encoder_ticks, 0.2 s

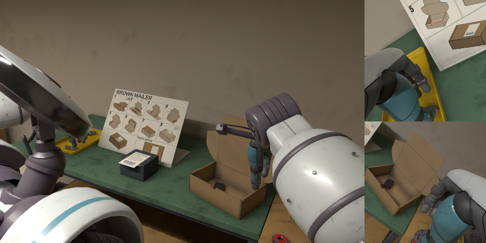R joints -5 94 73 136 89 -73 38, 556 -311 1086, 13 4 -99, 96 26 14, 36, tips 21 30 153, 30 86 155, 6 86 155. L joints 109 93 -70 111 70 -60 37, 663 597 890, 2 -1 -100, -97 -24 -2, 29, tips 22 -33 153, 30 -83 154, 6 -83 154. Torso joints 280. Base. Camera -108 -528 1470, 77 53 -34, 58 -82 3
1989,3122,2877,3595,3055,1219,2486,36,21,30,153,30,86,155,6,86,155,3284,3108,1248,3308,2846,1369,2474,29,22,-33,153,30,-83,154,6,-83,154,280,0,0,2048

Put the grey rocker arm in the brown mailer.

1989,3122,2877,3594,3055,1219,2486,36,21,30,153,30,86,155,6,86,155,3275,3104,1243,3304,2839,1380,2479,29,22,-33,153,30,-83,154,6,-83,155,280,0,0,2048
